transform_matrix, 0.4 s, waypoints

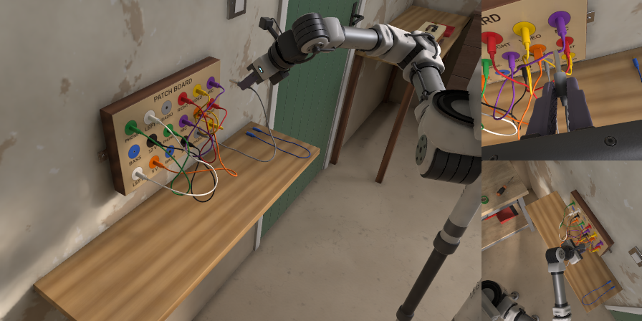R 709 -123 1161, 65 -18 -74, -26 -97 0, 13. Base. Camera 417 737 1608, 26 -75 -61, -93 -36 5
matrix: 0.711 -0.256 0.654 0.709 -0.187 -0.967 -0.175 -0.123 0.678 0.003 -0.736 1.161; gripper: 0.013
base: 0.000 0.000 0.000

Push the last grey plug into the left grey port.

matrix: 0.694 -0.232 0.682 0.759 -0.163 -0.973 -0.164 0.000 0.701 0.003 -0.713 1.146; gripper: 0.000
